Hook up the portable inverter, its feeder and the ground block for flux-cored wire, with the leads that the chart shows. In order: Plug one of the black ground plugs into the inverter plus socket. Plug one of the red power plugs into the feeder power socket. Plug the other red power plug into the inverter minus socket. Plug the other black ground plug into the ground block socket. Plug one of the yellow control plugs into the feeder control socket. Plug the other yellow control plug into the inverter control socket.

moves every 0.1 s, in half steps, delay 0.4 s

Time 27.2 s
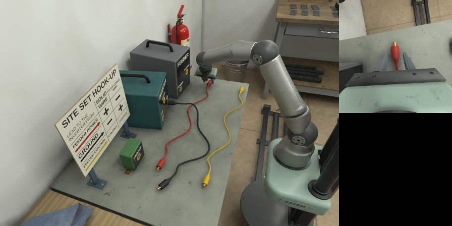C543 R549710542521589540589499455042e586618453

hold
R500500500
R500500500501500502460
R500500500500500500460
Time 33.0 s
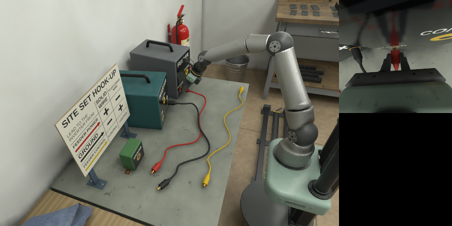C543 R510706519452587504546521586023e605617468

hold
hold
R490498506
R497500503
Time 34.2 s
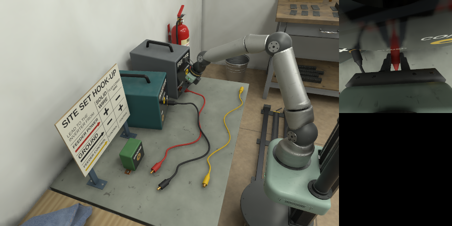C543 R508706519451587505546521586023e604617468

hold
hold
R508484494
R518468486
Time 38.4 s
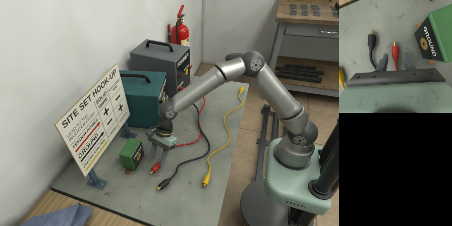C543 R475707398473589464420500560042e572624446

R496512495
R497508499
hold
hold
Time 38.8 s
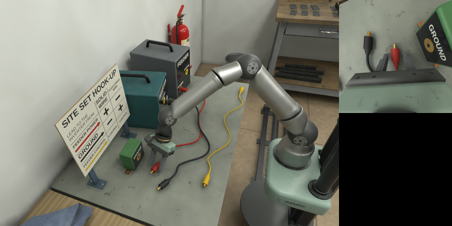C543 R473713396472589465422500563042e569626444

R502500499500500500460
R500500500500500500460
R500500500500500500460
R500500500500500500490
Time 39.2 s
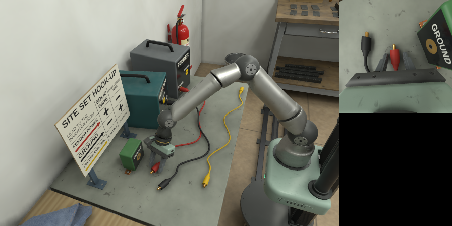C543 R473715396471589465423500563042e568627444

R500500500500500500490
R500500500500500500490
hold
hold
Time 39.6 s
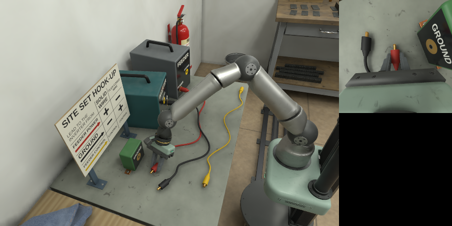C543 R473715395471589465423500563023e568627444

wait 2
R501482502
R504464505500502500500
R509446516500510500500
R515438531500518500500
R530446557500530500500
R542462582500542500500
R550476596500546500500
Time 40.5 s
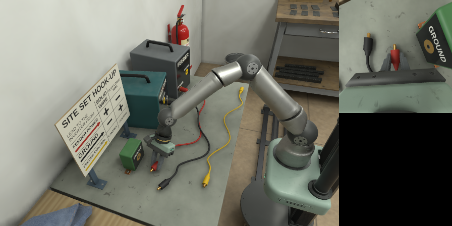C543 R473711396471589465423500564023e570626444

R554488599499546498500
R554496601499546498500
R554498599502546499500
R554500601502546499500
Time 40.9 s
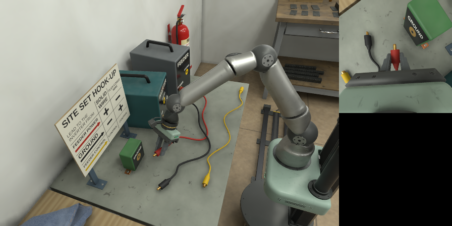C543 R479700408464589473440500580023e583615442

R552502602502548499500
R549506603499548498500
R541512600499544498500
R513524579502536499500
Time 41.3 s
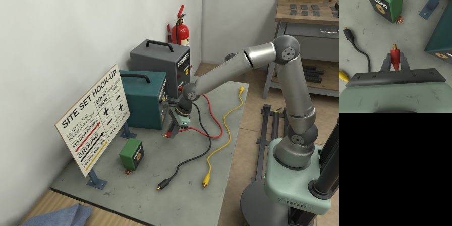C543 R490698428457589485467500594023e599607439

R483532548502524499500
R465528525502512499500
R460516514
R467506505500502500500
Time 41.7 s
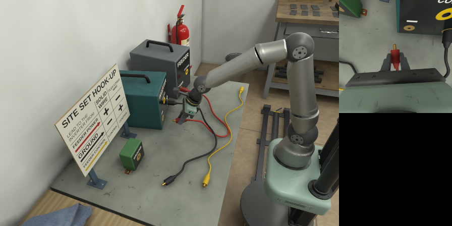C543 R502700453455589503507501600023e606604435

R477502503
R486500503
R492500501
R496498500
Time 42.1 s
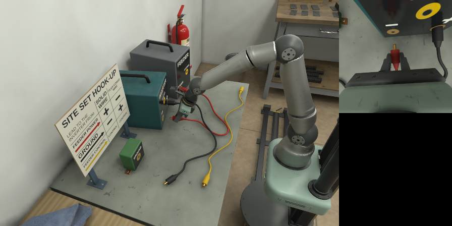C543 R496705460456589509519500598023e598607439

hold
hold
hold
R492500501
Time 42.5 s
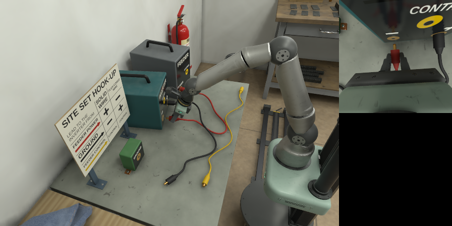C543 R492706461456589509520500598023e595609440

R486500502
R486500502
R488498503
R490498502498500501500
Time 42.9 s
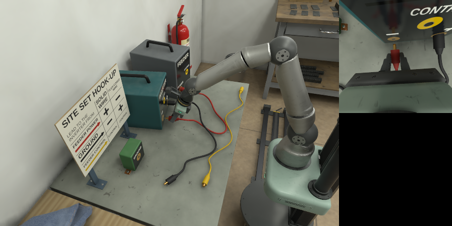C543 R492706461456589509520500598023e595609440

R490500502494500502500e497508519
R488500503486500503500
R487500501480500504500
R486500502478500505500
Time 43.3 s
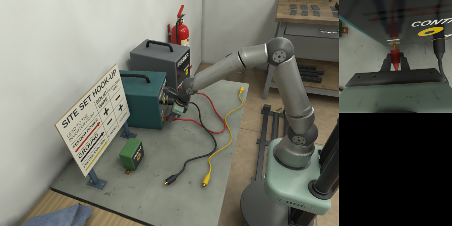C543 R489706461456589509520500598023e593610441

R484500502478500505500
R490500502484500504500
hold
hold
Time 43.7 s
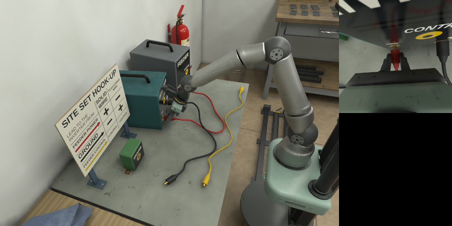C543 R487706461454589498520512597023e593612446

R486500503
R478500505
R472500505
R468500507
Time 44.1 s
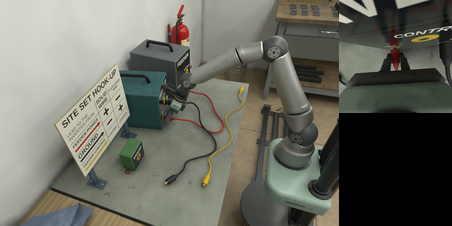C543 R486706462452587490519521596023e593614453

hold
R476500505
R484500504
R494500502
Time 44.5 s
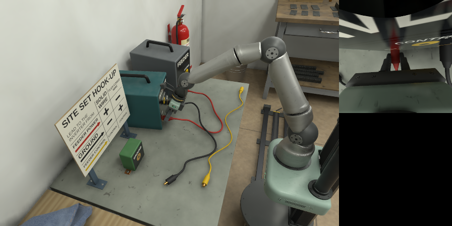C543 R485706462454588490519521596023e592615453

R498500501
R502500499
hold
hold
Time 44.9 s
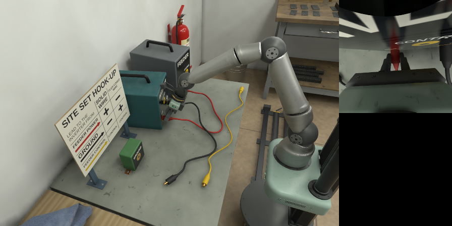C543 R485706462453588490519521596023e592615453

R502500499500500500519
hold
hold
hold
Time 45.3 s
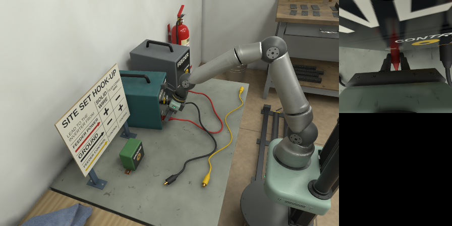C543 R485706462452587491519521596023e593614452

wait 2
R510484498
R523468493
R537456480502496499500
R544454465504488498500
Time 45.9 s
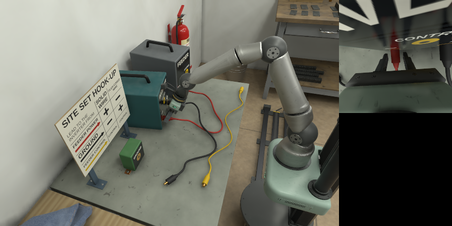C543 R485706462452587491519521596042e593614452

R538464428506478500500
R525482392508466499500
R514494375508462499500
R508500376508462499500
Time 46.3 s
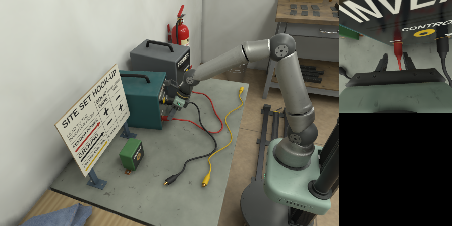C543 R491698459452587490517520596042e598610449

R505502375509462501500
R503502376510462503500
R501502376510462503500
R499506375508462503500
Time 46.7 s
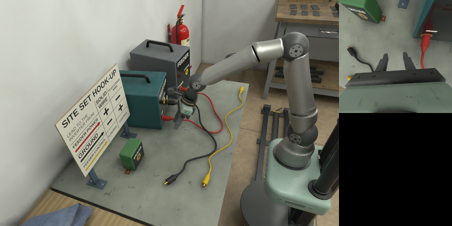C543 R496694435456588484492514599042e604606440

R497512376508462503500
R495516383508464503500
R488530412506474504500e450520499
R482542445502484504500e448522504
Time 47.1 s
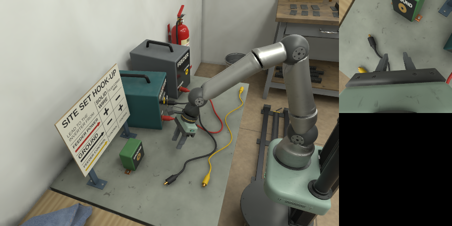C543 R496695407460589479464506593042e602605435

R482540473
R488528487500498500500
R492516497
R497510497
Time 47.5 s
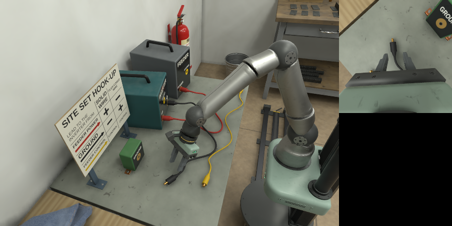C543 R494701385463589474443500582042e593608432

hold
hold
hold
R497508499
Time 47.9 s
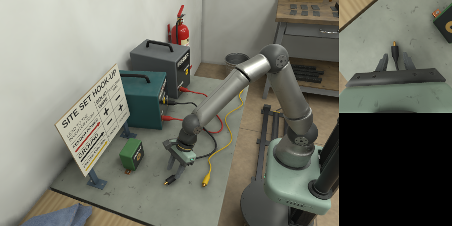C543 R492706382463589474441500581042e586612432

R494516496
R491526493500498500500
R490532491
R492528490
R493520494
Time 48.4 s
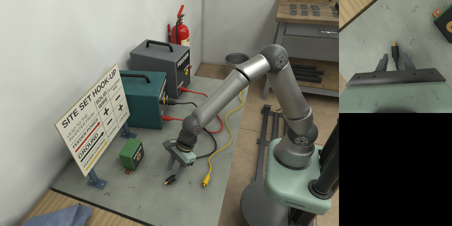C543 R491707382463589474442500581042e585612432

R497514497
R497508499
hold
hold
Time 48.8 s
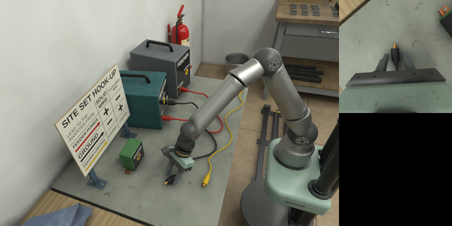C543 R490713380464589473441500581042e580615431

R500500500500500500460
R500500500500500500460
R500500500500500500476
hold
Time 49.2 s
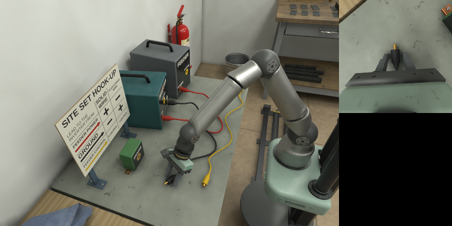C543 R489715380464589473441500581042e579615431

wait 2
R499482503500502500500
R496466506500508500500
R492462512500520500500
R488468518500532500500
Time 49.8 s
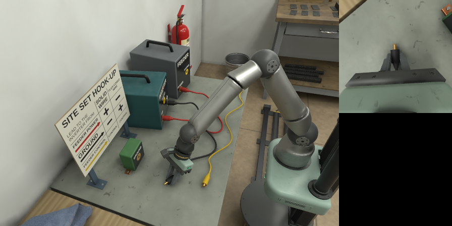C543 R489715380464589473441500581023e579615431

R485468526500544500500
R479470532500552500500
R471480536500554500500
R466492538503554501500
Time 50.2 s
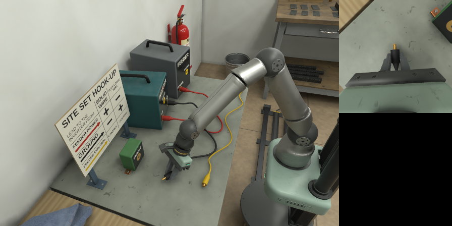C543 R487709382461589477450500587023e582613429

R464504539503554501500
R465512536500554500500
R469514530500548500500
R470510523500538500500
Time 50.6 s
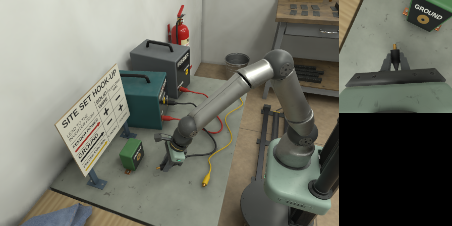C543 R482704389455589494487500599023e585611421

R470508521500526500500
R468508522500516500500
R472504516
R477502512
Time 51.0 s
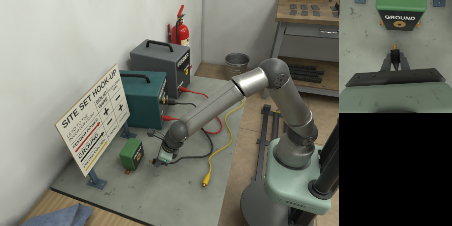C543 R475706397456589511525500597023e580614413

R485500506
R493500503
R496498500
R498500501
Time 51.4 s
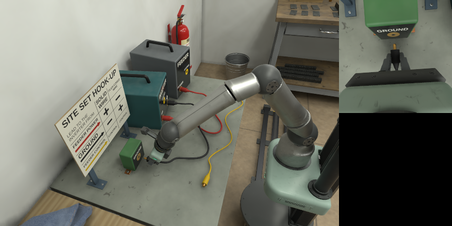C543 R468707401458589516534500594023e574618411

hold
hold
hold
R494500500
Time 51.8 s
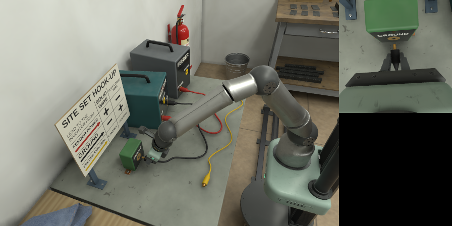C543 R466707401458589515534500594023e572619412

R488500503500502500500
R487500505
R487498505
R489500505502500499500
R490500502506500500500
R490498502514500497500
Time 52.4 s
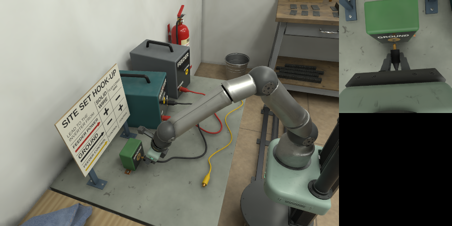C543 R465707402458589516535500594023e571620412

R489500505519500492500
R488500507522500491500
R490500506523500493500
R492500506514500497500
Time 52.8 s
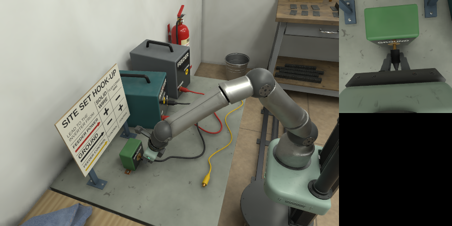C543 R463707403458589517535499594023e569622411

hold
hold
R487500505
R480500508
